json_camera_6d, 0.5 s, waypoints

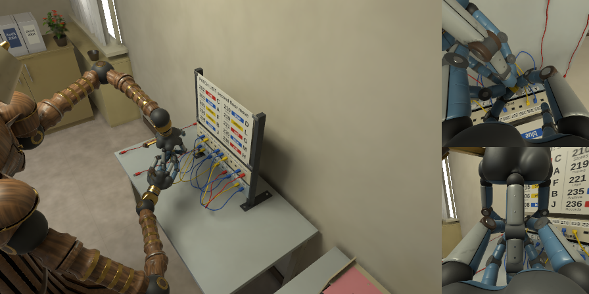R -244 45 1498, 33 -82 47, 73 54 42, 17, tips 0 -17 179, 18 0 179, 0 19 179, -19 0 179. L -233 26 1527, 8 53 84, -94 -24 25, 6, tips 0 13 163, 116 0 177, 0 -13 161, -115 0 177. Base. Camera 2049, 2 -76 -65
{"right": {"position": [-0.244, 0.045, 1.498], "rotation": [0.599, -0.207, -0.774, 0.729, 0.541, 0.419], "gripper": 0.017, "thumb": [0.000, -0.017, 0.179], "index": [0.018, 0.000, 0.179], "middle": [0.000, 0.019, 0.179], "ring": [-0.019, 0.000, 0.179]}, "left": {"position": [-0.233, 0.026, 1.527], "rotation": [-0.335, 0.812, -0.477, -0.939, -0.242, 0.247], "gripper": 0.006, "thumb": [0.000, 0.013, 0.163], "index": [0.116, 0.000, 0.177], "middle": [0.000, -0.013, 0.161], "ring": [-0.115, 0.000, 0.177]}, "base": [0.000, 0.000, 0.000]}

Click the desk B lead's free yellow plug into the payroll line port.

{"right": {"position": [-0.244, 0.045, 1.498], "rotation": [0.599, -0.207, -0.774, 0.729, 0.541, 0.419], "gripper": 0.000, "thumb": [0.000, -0.009, 0.176], "index": [0.007, 0.000, 0.175], "middle": [0.000, 0.009, 0.175], "ring": [-0.009, 0.000, 0.175]}, "left": {"position": [-0.233, 0.027, 1.527], "rotation": [-0.335, 0.813, -0.477, -0.938, -0.242, 0.246], "gripper": 0.000, "thumb": [0.000, 0.004, 0.156], "index": [0.116, 0.000, 0.177], "middle": [0.000, 0.000, 0.152], "ring": [-0.116, 0.000, 0.177]}, "base": [0.000, 0.000, 0.000]}
